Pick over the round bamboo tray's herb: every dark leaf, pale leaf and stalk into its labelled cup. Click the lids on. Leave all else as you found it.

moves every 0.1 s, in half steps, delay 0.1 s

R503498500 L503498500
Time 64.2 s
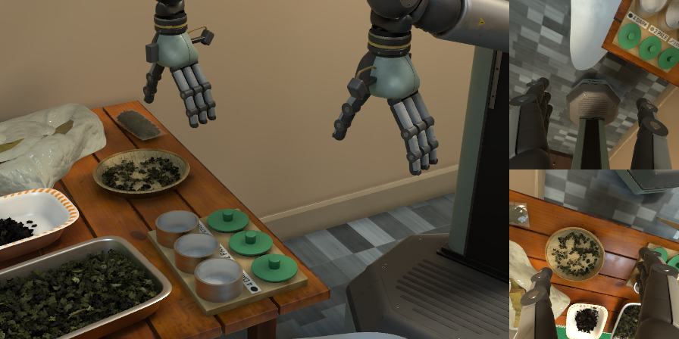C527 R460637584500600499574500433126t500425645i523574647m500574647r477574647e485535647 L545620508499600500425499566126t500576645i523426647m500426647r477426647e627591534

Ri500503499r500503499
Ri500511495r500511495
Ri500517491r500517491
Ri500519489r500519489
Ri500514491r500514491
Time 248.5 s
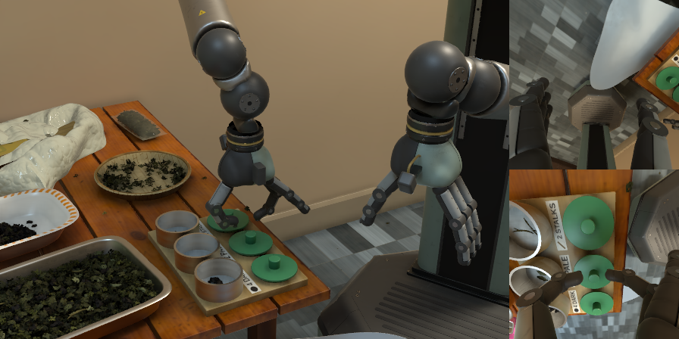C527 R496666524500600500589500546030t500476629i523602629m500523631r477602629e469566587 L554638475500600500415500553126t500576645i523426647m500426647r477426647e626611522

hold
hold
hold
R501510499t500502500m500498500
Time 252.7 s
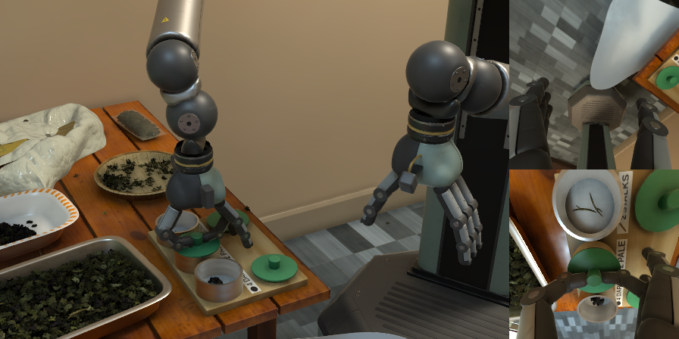C527 R475667509500600499589500546014t500484625i523577645m500515627r477579645e471564576 L555638475499600500415499553126t500576645i523426647m500426647r477426647e625611522

R503482506t500500502i500504499m500497501r500503499
R501476504i500507497m500498500r500506497
R500476503t500501500i500509496m500498500r500509496
R501482501i500509495r500509495
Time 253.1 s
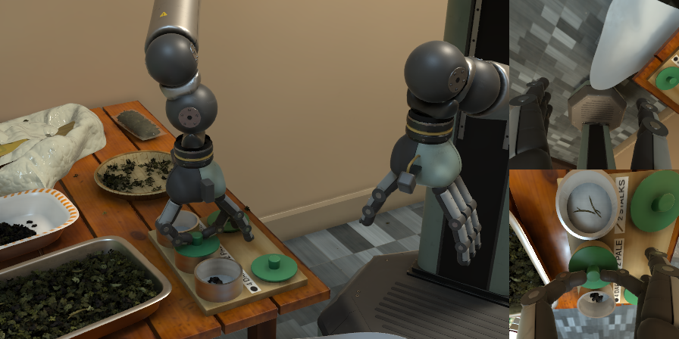C527 R475664509500600500589500546016t500482629i523582643m500515630r477582643e470563577 L554637475500600500415500553126t500576645i523426647m500426647r477426647e626611522

Ri500509495r500509495
Ri500507495r500507495
Ri500506496r500506496
Ri500505496r500505496
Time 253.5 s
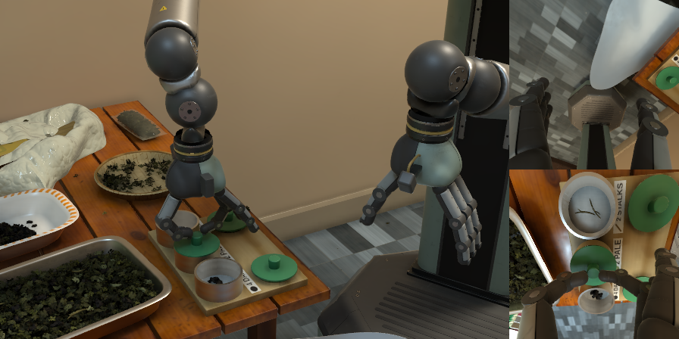C527 R475663510500600500589500546013t500483628i523592638m500514630r477592637e469562577 L554637475500600500415500553126t500576645i523426647m500426647r477426647e626611522

Ri500504497r500504497
R501500499i500503497r500503498
Ri500503498r500503498
hold
hold
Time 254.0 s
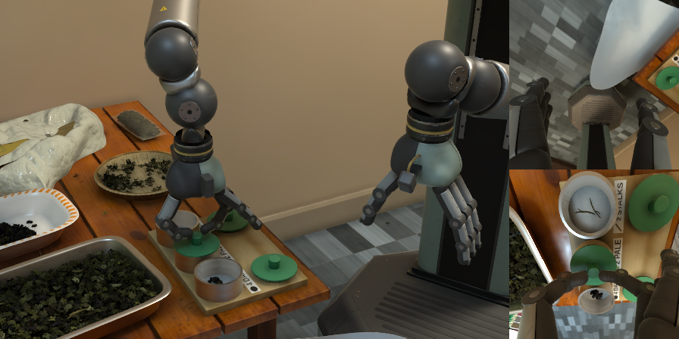C527 R475663510500600500589500546013t500483628i523597633m500514630r477597633e469562577 L554637475500600500415500553126t500576645i523426647m500426647r477426647e626611522

R523486495m500501500r500501499
R545474489t500497501i500502498m500504501r500502498
R577480484t500494501i500504497m500508501r500504497e509500475
R596494481t500493501i500504496m500508501r500504496e515498455
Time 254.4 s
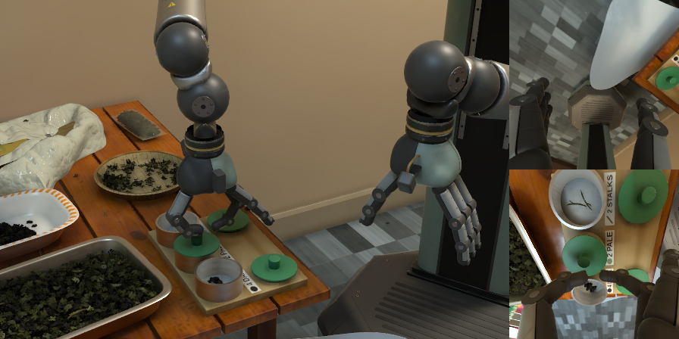C527 R481660508500600500589500546016t500482629i523599632m500516630r477599632e470561576 L554637475500600500415500553126t500576645i523426647m500426647r477426647e626611522

R606506477m500506500e522506448
R598516477
R575530485t500498500
R548538492r500502498
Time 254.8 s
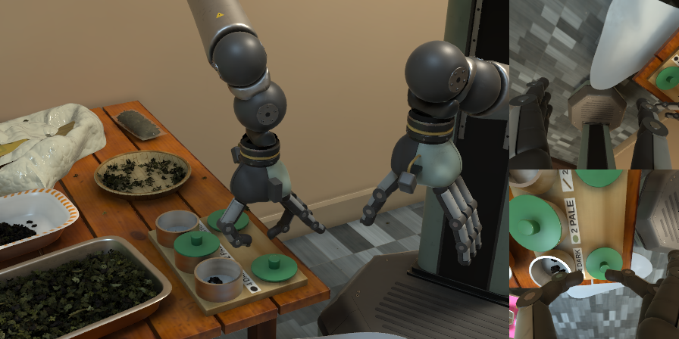C527 R503662503500600500589500546029t500476629i523602629m500522631r477599633e474563567 L554638475500600500415500553126t500576645i523426647m500426647r477426647e626611522

R523526497
Rr500502498
hold
hold
Rr500502498
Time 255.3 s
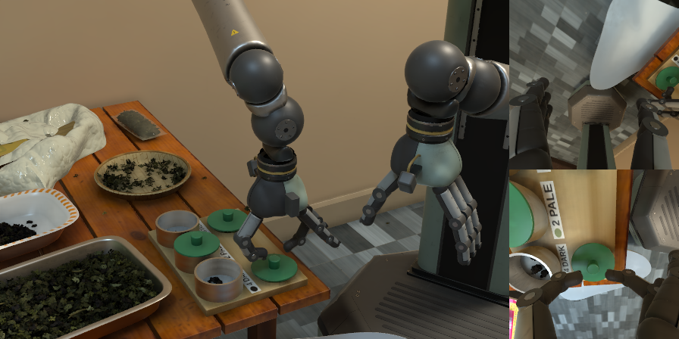C527 R507667502500600500589500546030t500475629i523602629m500523631r477597634e477567564 L554637475500600500415500553126t500576645i523426647m500426647r477426647e626611522

R503500500t500502500m500498500r500506495
R503510500t500506500m500495500
R501520499t500509500m500492500
R500524500t500511500m500489500
R501520501t500500499i500500501m500497499r500501499
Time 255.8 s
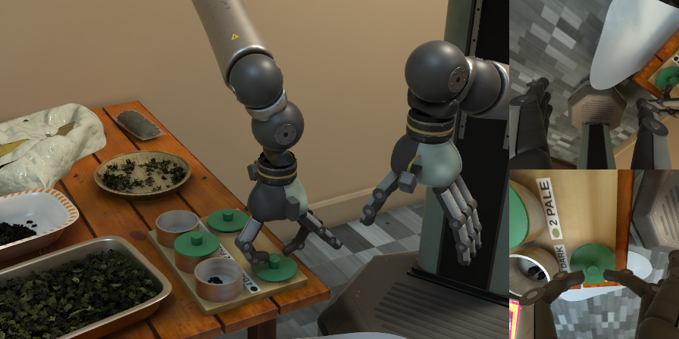C527 R507669502500600500589500546022t500479629i523602629m500519631r477601630e478568563 L554638475500600500415500553126t500576645i523426647m500426647r477426647e626611522

R501512501t500500498i500498502m500497497r500498501
Ri500496504m500496497r500496503
Rt500503499i500494505m500494498r500494505
Rt500504499i500494505r500494505
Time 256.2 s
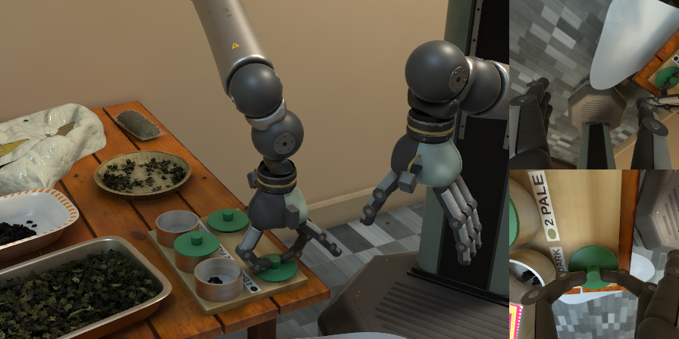C527 R507672502500600500589500546016t500481628i523601630m500515629r477600631e479569563 L554638475500600500415500553126t500576645i523426647m500426647r477426647e626611522

Rt500505499i500494505m500494499r500494505
Rt500506498i500494505m500493497r500493505
Ri500493505m500492497r500494504
R501492501t500506497i500496503m500491496r500495504
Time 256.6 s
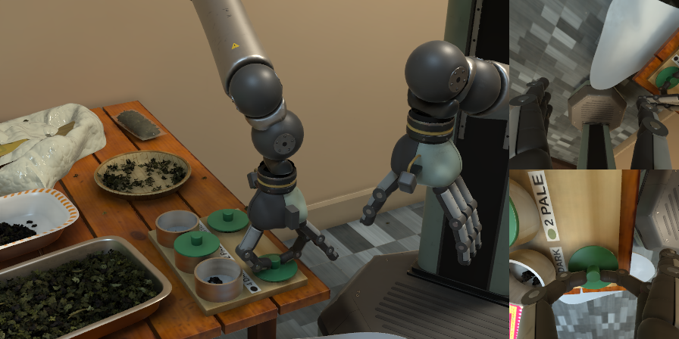C527 R507672502500600500589500546014t500482628i523595636m500514629r477593637e479569563 L554638475500600500415500553126t500576645i523426647m500426647r477426647e626611522

R497460500t500507497m500490496r500494503
R485430493i500497502m500489495r500495503
R444444471i500498501r500497501
R409476452t500507497r500495502
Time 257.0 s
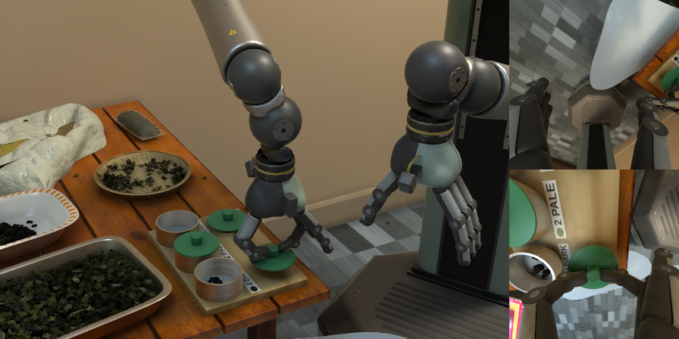C527 R505664502500600500589500546014t500483628i523591639m500514630r477586641e477566564 L554638475500600500415500553126t500576645i523426647m500426647r477426647e626611522

R404496451i500498501
R423500458i500496502r500494503
R461500480
Ri500496502r500496502
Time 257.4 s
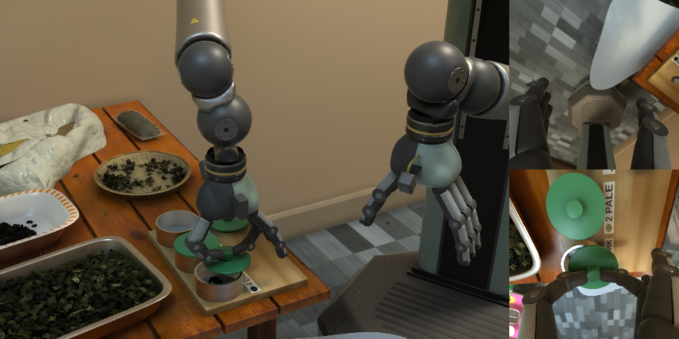C527 R487662492501600500589499546014t500483628i523587641m500514630r477581643e477561559 L554638475500600500415500553126t500576645i523426647m500426647r477426647e626611522

R501498501i500496502
Ri500496502
R501502501
R503510500i500496502
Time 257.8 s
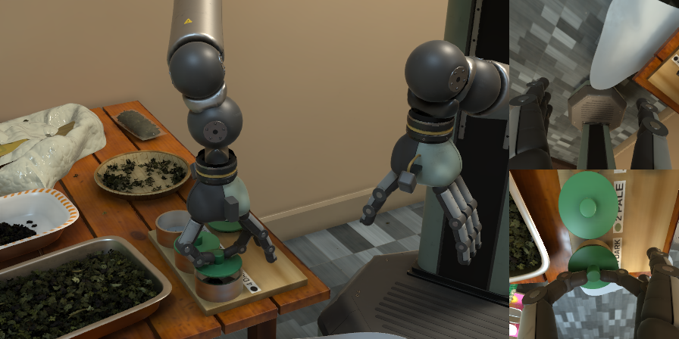C527 R485662491500600500589500546014t500483628i523582643m500514630r477578645e477561558 L554637475500600500415500553126t500576645i523426647m500426647r477426647e626611522

R504520499
R503526500
R501528501
R501534501
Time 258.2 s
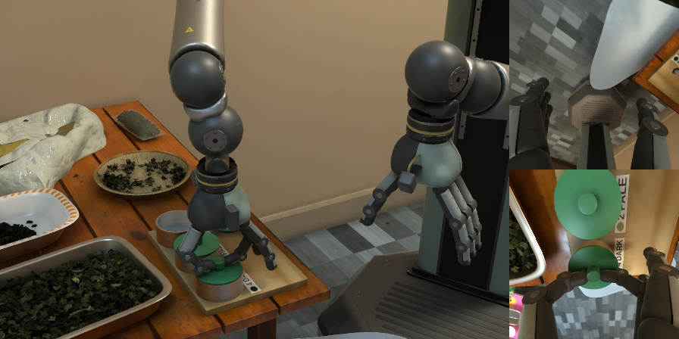C527 R485665491500600500589500546013t500483628i523579645m500514629r477578645e479563557 L554637475500600500415500553126t500576645i523426647m500426647r477426647e626611522

R501542504
R503540506
hold
hold
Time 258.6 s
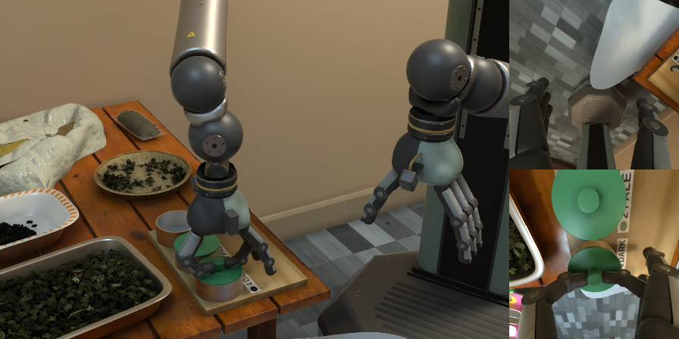C527 R485667490500600499589501546014t500484625i523579645m500516626r477578645e480564557 L555637475499600500415499553126t500576645i523426647m500426647r477426647e626611522

hold
hold
R504520507t500504502i500499500m500489500
R504504507t500502502m500491501
R503494506t500502502m500493501
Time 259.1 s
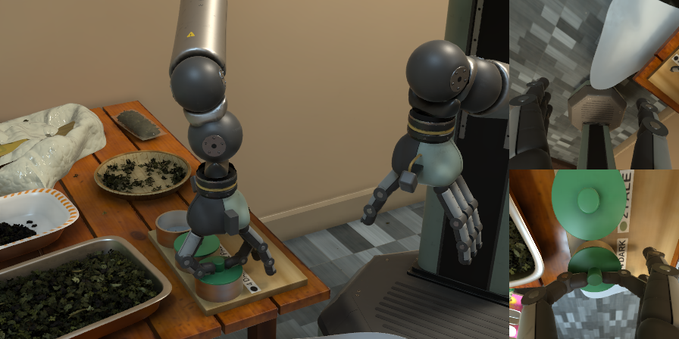C527 R485667490500600499589500546014t500484625i523578645m500516626r477578645e480564557 L555638475499600500415499553126t500576645i523426647m500426647r477426647e625611522

R503484506t500501502i500502499m500495501r500502499
R501478504i500505498m500496500r500505498
R503476503t500501500i500508496m500497499r500508496
R501482501i500509495m500498499r500510495
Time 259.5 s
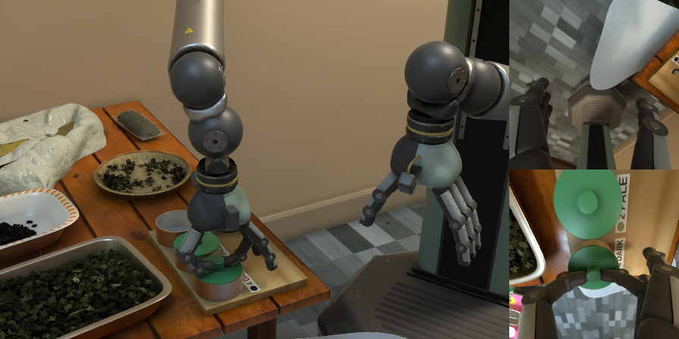C527 R485665491500600500589500547015t500482629i523579644m500515631r477579644e478563558 L554638475500600500415500553126t500576645i523426647m500426647r477426647e626611522

R501490501i500509494r500509494
Ri500509495r500508495
Ri500508495r500507495
R501496504t500501500i500504498r500504498
